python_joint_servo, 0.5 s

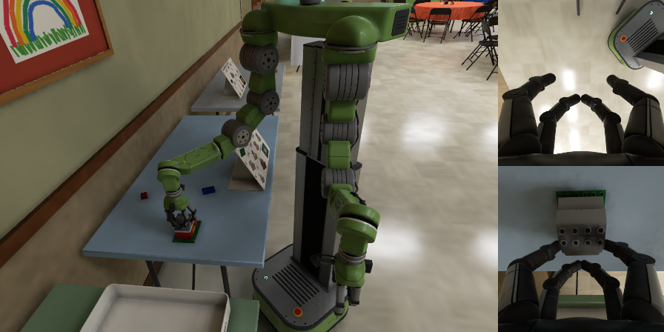R joints -1 -4 45 45 146 105 10, 513 -195 846, 0 -1 -100, -74 67 -1, 57, tips 18 -35 146, 18 38 146, -18 5 147, -18 -5 146. L joints 46 -10 36 91 110 160 107, 336 463 975, 0 0 -100, -72 -69 0, 76, tips 18 46 147, 18 -46 146, -18 -8 147, -18 8 147. Torso joints 835. Base. Camera 770 716 1680, -47 -70 -54, -81 58 -6
right.servo_j([-0.010, -0.061, 0.791, 0.785, 2.555, 1.832, 0.166])
right.gripper.move(0.057)
right.move_thumb(0.018, -0.035, 0.146)
right.move_index(0.018, 0.038, 0.146)
right.move_middle(-0.018, 0.005, 0.147)
right.move_ring(-0.018, -0.005, 0.146)
left.servo_j([0.810, -0.170, 0.627, 1.588, 1.917, 2.791, 1.871])
left.gripper.move(0.076)
left.move_thumb(0.018, 0.046, 0.147)
left.move_index(0.018, -0.046, 0.146)
left.move_middle(-0.018, -0.008, 0.147)
left.move_ring(-0.018, 0.008, 0.147)
torso.move(0.835)
base.move(0.000, 0.000, 0.000)

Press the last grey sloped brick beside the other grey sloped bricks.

right.servo_j([-0.009, -0.064, 0.787, 0.787, 2.563, 1.823, 0.169])
right.gripper.move(0.086)
right.move_thumb(0.018, -0.055, 0.145)
right.move_index(0.018, 0.052, 0.146)
right.move_middle(-0.018, 0.008, 0.147)
right.move_ring(-0.018, -0.008, 0.146)
left.servo_j([0.811, -0.171, 0.627, 1.589, 1.917, 2.792, 1.870])
left.move_index(0.018, -0.046, 0.147)
left.move_ring(-0.018, 0.007, 0.147)
